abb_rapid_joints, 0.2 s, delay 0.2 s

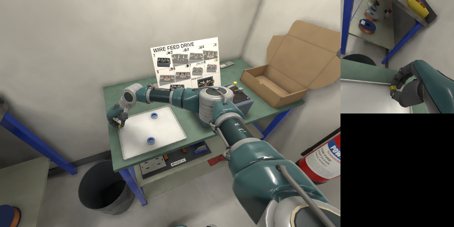R joints 74 21 -91 68 95 -44 -26, 629 50 874, 0 1 -100, 41 91 1, 6, tips 16 37 124, 24 58 125, 6 58 125, -10 41 61, -21 40 55. Torso joints 722. Camera 127 -30 1443, 63 -24 -74, -36 -93 0
MoveAbsJ [74.4,21.4,-90.6,67.9,94.6,-43.8,-25.8], vmax, fine, tool0;
g_MoveTo 6.2;
Set_thumb [15.5,36.8,123.8];
Set_index [24.0,58.2,125.0];
Set_middle [6.2,57.9,124.9];
Set_ring [-9.6,40.7,61.0];
Set_little [-20.8,39.9,55.1];
Set_torso [722.4];

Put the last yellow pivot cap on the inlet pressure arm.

MoveAbsJ [74.3,21.5,-90.4,68.0,94.5,-43.9,-25.9], vmax, fine, tool0;
g_MoveTo 0.0;
Set_thumb [16.1,42.7,122.6];
Set_index [23.1,54.3,124.1];
Set_middle [6.1,55.1,123.8];
Set_ring [-10.1,41.5,60.1];
Set_little [-20.8,40.0,54.1];
